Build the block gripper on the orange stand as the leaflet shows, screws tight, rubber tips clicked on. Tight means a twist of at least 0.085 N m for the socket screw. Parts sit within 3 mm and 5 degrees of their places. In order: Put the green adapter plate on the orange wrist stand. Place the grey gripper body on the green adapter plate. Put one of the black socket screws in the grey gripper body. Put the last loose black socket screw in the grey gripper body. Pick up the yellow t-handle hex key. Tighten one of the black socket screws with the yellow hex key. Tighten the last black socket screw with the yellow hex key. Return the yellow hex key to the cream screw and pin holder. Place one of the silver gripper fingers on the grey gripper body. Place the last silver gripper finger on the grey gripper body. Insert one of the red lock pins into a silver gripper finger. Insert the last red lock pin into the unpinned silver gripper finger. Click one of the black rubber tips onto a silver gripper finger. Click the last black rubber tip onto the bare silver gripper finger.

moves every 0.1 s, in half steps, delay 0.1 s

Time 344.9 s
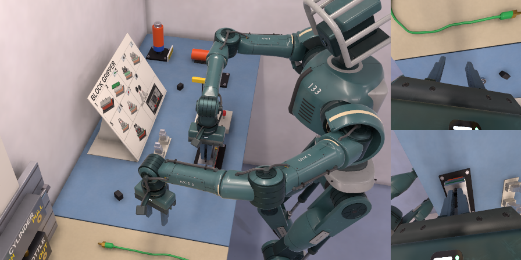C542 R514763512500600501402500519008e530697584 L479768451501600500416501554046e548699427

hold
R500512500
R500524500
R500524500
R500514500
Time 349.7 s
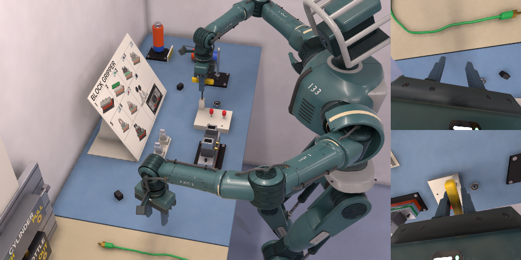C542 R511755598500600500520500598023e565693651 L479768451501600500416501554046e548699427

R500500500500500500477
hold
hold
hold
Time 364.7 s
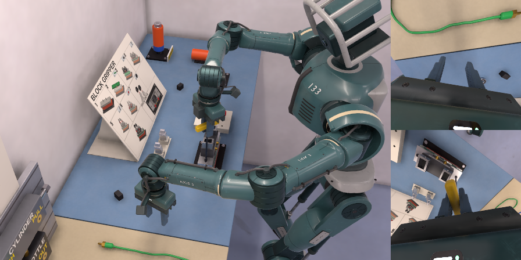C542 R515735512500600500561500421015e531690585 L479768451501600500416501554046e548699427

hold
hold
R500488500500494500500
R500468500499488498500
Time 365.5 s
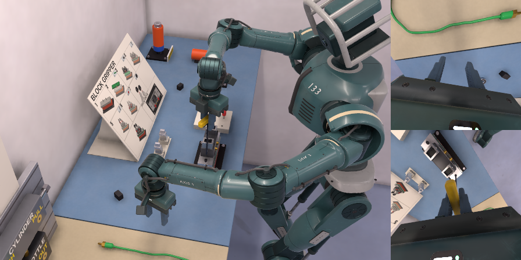C542 R515727512500600499581500441015e532687584 L479768451501600500416501554046e548699427

R500484500500474500500
R500502500500482500500
hold
R498504501500498500500
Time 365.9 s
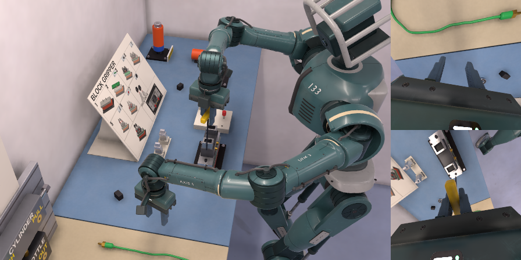C542 R515723512500600499591500458015e532686583 L479768451501600500416501554046e548699427

hold
R500500500
R499504498500502500500
R499522498500510500500
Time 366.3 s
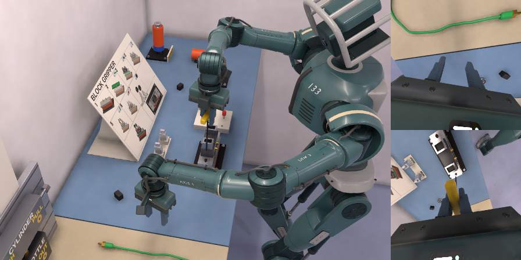C542 R515724512500600499591500458015e532686583 L479768451501600500416501554046e548699427

R499542498500520500500
R500546500500522500500
R500538500500518500500
R500526500500514500500
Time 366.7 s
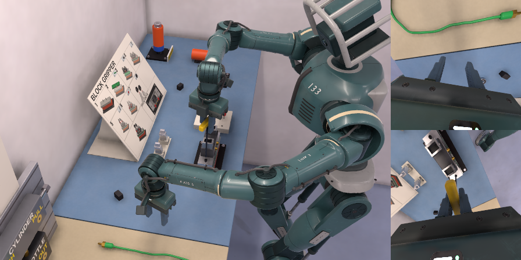C542 R514733512500600500584500445015e531690584 L479768451501600500416501554046e548699427

R500518500500520500500
R500510500500554500500e501494502
R500506500500592500500
R500508500500610500500
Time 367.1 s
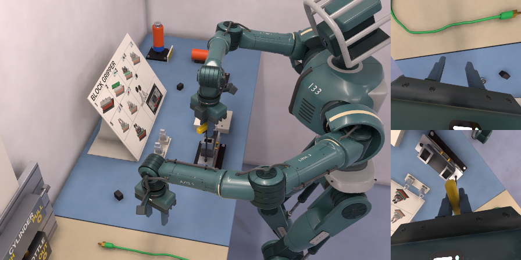C542 R515735512500600500564500423015e531690584 L479768451501600500416501554046e548699427

R500508500500612500500
R500510500500612500500
R500510500500614500500
R500510500500614500500
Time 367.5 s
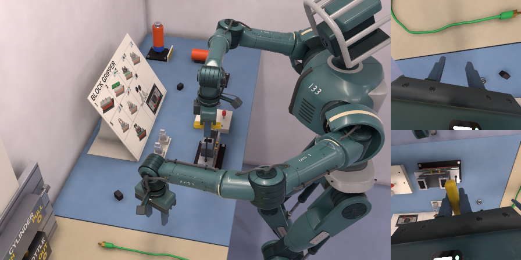C542 R515735512499600500486500401015e532688584 L479768451501600500416501554046e548699427

R500510500500612500500
R500510500500614500500
R499510498500614500500
R499510498499612498500
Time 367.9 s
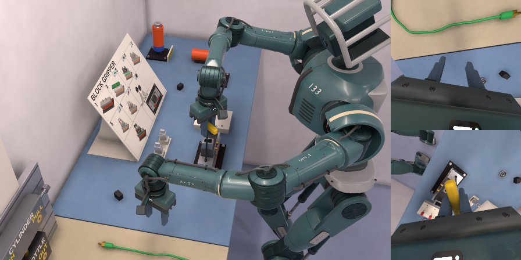C542 R515735512499600500416499445015e532686585 L479768451501600500416501554046e548699427

R500510500500614500500e504484502
R500510500500612500500
R500510500500612500500
R500510500500612500500
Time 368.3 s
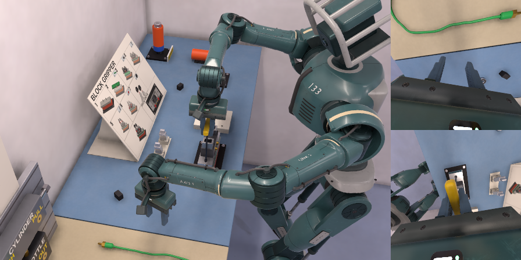C542 R515735512500600500403500526015e533683584 L479768451501600500416501554046e548699427

R499510498500614500500
R499510498500614500500
R500510500500614500500
R500510500500614500500
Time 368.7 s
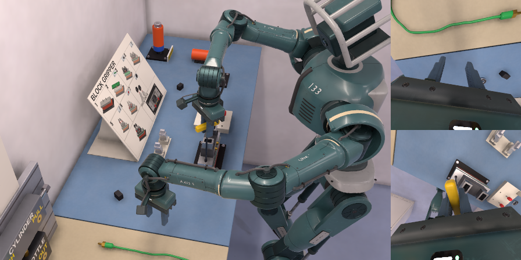C542 R515735511500600500456500590015e534680584 L479768451501600500416501554046e548699427

R500510500500612500500
R499510498500612500500
R499510498500612500500
R500510500500614500500e509476496
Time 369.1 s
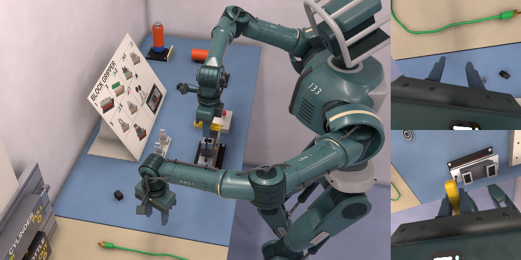C542 R515735511500600500538500593015e535677584 L479768451501600500416501554046e548699427

R500510500500614500500
R500510500500612500500
R499508498500596500500
R499500498500516500500
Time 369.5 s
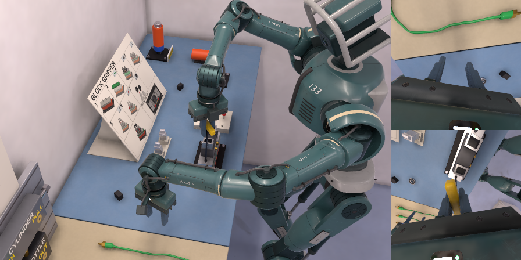C542 R515735512500600499594501534015e537671583 L479768451501600500416501554046e548699427

R499492498500430500500
R500492500500390500500
R501496502500382500500
R500498500500380500500
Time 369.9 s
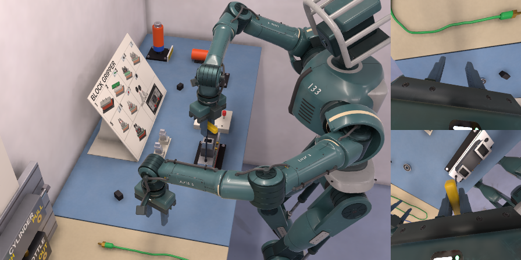C542 R514734512500600499567500574015e536673583 L479768451501600500416501554046e548699427

R500500500500380500500
R500500500500384500500
R500500500500382500500
R500502500500382500500
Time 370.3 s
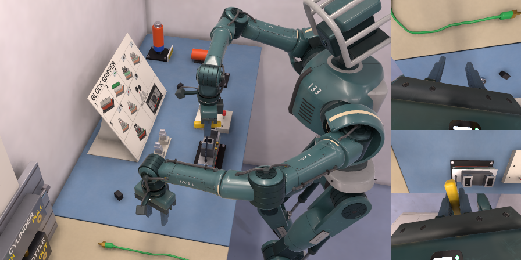C542 R514734512500600500484500599015e534678584 L479768451501600500416501554046e548699427

R500502500500380500500
R502500499500380500500
R500500500500382500500
R500500500500382500500
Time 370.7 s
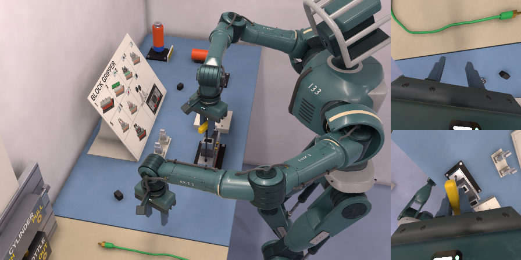C542 R515734511500600500413500550015e533682584 L479768451501600500416501554046e548699427

R500500500500380500500e498508501
R500500500499382498500
R500500500500382500500
R500500500500382500500
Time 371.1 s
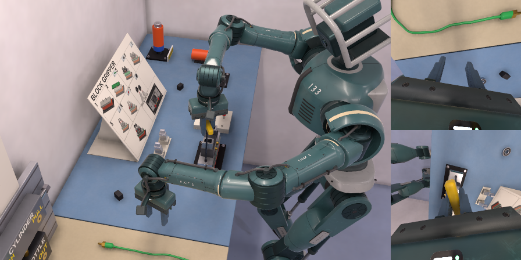C542 R514734512500600500407500463015e532685584 L479768451501600500416501554046e548700427

R500500500500382500500
R500502500500382500500
R500500500500380500500
R500500500500380500500
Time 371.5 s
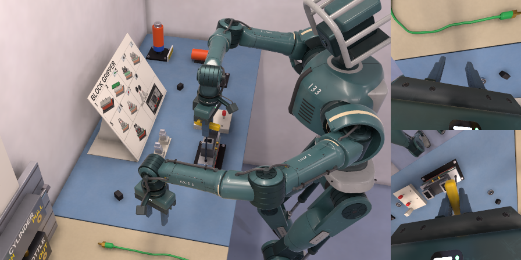C542 R514734512500600500470499405015e532688585 L479768451501600500416501554046e548699427

R500502500500380500500
R500508500500380500500
R500514500501390502500
R500510500501432502500
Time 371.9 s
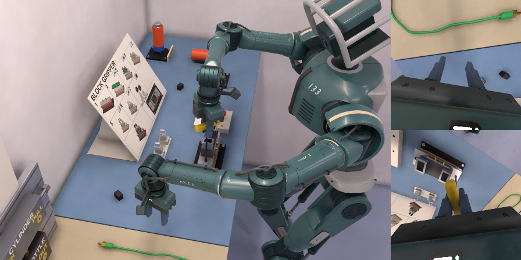C542 R514735512500600499556500417015e531691585 L479768451501600500416501554046e548699427

R499510498500476500500
hold
hold
R500506500500550500500
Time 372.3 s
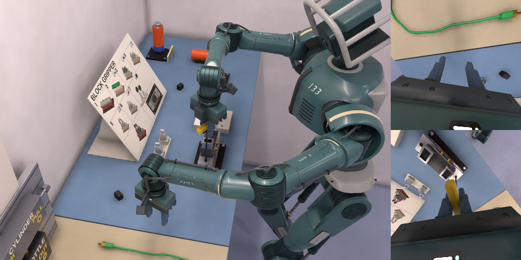C542 R515735512500600500571500430015e531692584 L479768451501600500416501554046e548699427

R500504500500600500500
R500504500500618500500e502486503
R500506500500622500500
R500508500500622500500
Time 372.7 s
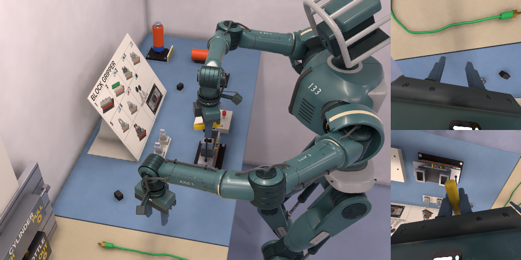C542 R515735512500600500510500400015e531690584 L479768451501600500416501554046e548699427

R500504500500618500500
R500504500500620500500
R500506500500620500500
R500506500500620500500
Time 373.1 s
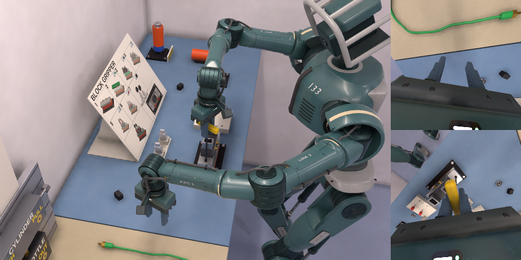C542 R515736512500600500428500430015e532688585 L479768451501600500416501554046e548699427

R499506498500620500500
R499506498500620500500
R500506500500620500500
R500504500498618501500e504482502
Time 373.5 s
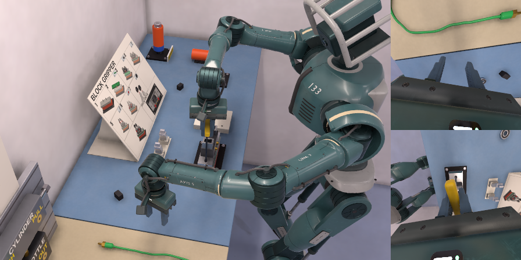C542 R515736511500600500403500524015e532685584 L479768451501600500416501554046e548699427

R500504500500618500500
R499504498500620500500
R499504498500620500500
R500504500500618500500
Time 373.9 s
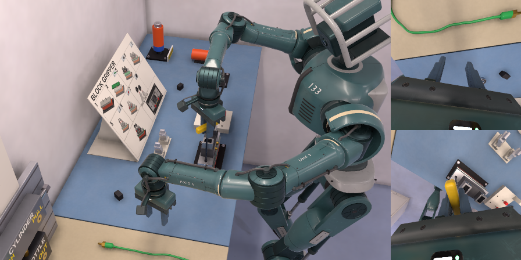C542 R515736511500600500448500585015e533682584 L479768451501600500416501554046e548699427

R500504500500618500500
R500504500501620502500
R500504500501620502500
R500504500500620500500e509474496
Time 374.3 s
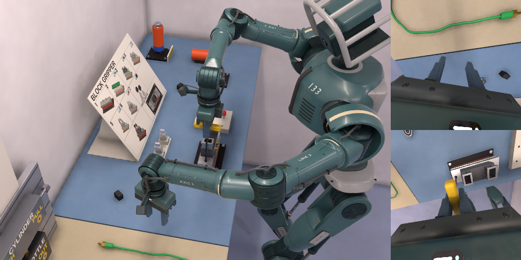C542 R515736511500600500535500594015e534679584 L479768451501600500416501554046e548699427

R500504500500618500500
R500504500500620500500
R500502500500604500500
R500496500500520500500
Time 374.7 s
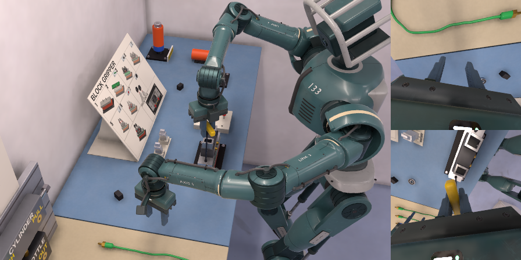C542 R515736512500600499594501533015e536673584 L479768451501600500416501554046e548699427

R499488498500430500500
R499488498500390500500
R500494500500384500500
R500498500500380500500
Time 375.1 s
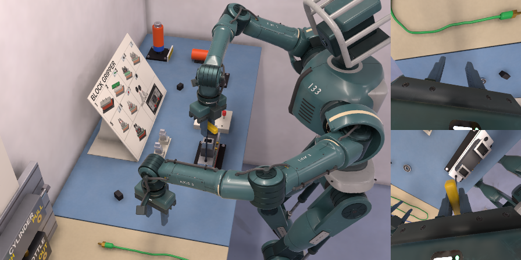C542 R515734511500600499560501580015e535675584 L479768451501600500416501554046e548699427

R500500500500380500500
R500500500500382500500
R500502500500380500500
R500502500500382500500
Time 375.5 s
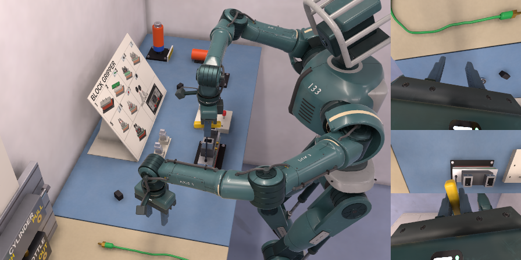C542 R515734511500600500486500599015e534679584 L479768451501600500416501554046e548699427

R500500500498380501500
R500500500498382501500
R502500499500380500500
R500500500500382500500
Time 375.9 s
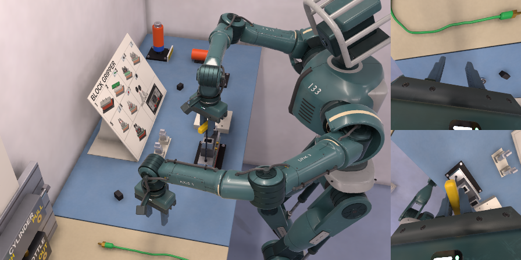C542 R514734511500600499414500551015e533683585 L479768451501600500416501554046e548699427

R500500500500382500500
R500500500500380500500
R502500499500380500500
R500500500500382500500
